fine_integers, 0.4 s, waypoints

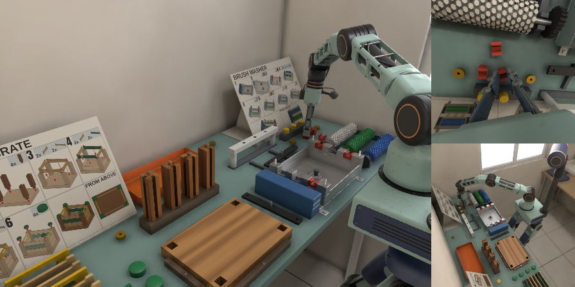R 526 -427 36, 0 9 -100, -39 92 9, 20. Base. Camera -110 820 654, 61 -66 -45, -73 -68 0
52610,-42729,3625,-6147,30627,1456,2037,0,0,0

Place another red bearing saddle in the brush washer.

52274,-41728,8001,-6007,30635,1435,29,4,1,1
